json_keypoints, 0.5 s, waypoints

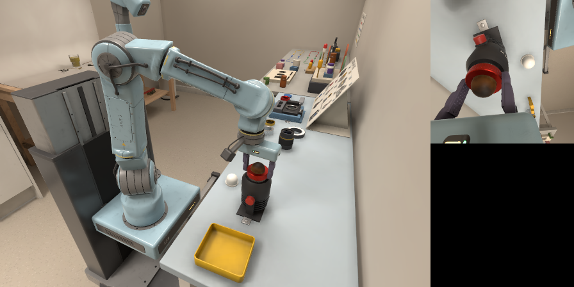R 426 58 137, 0 0 -100, -100 8 0, 58. Camera 567 -452 538, -36 77 -53, 90 43 0
{"arm": {"points": [426.3, 58.5, 257.5, 464.8, 55.3, 137.3, 387.0, 61.3, 137.6]}}

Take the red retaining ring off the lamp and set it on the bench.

{"arm": {"points": [434.5, 36.6, 261.6, 459.0, 61.3, 141.7, 410.4, 12.5, 141.5]}}
